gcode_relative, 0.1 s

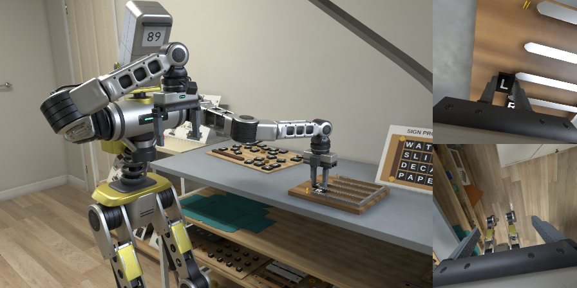R 385 -120 307, 0 0 -100, 0 -100 0, 110. L 476 451 35, 0 0 -100, 100 0 0, 33. Base. Camera 1125 -717 519, -69 68 -24, 71 70 -4

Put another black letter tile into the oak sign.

T2 G91 G1 X7.7 Y-0.4 Z0.0 A0.0 B0.0 C0.0 S24.9
